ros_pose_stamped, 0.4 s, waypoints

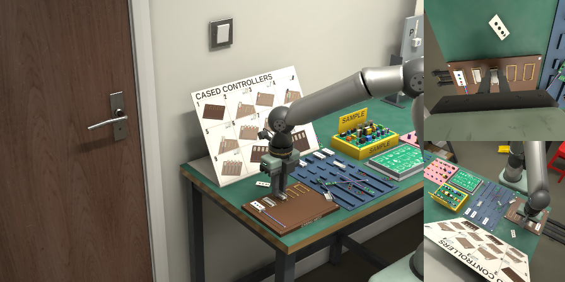R 431 246 32, 0 1 -100, 1 -100 -1, 16. Camera -548 1130 857, 74 -50 -45, -56 -83 -2
pose: {position: {x: 0.4314, y: 0.2458, z: 0.0323}, orientation: {x: -1.000, y: -0.004, z: 0.001, w: 0.003}}
gripper: {position: 0.0161}

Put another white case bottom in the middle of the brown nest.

pose: {position: {x: 0.4318, y: 0.2468, z: 0.0266}, orientation: {x: -1.000, y: 0.000, z: 0.001, w: 0.003}}
gripper: {position: 0.0126}
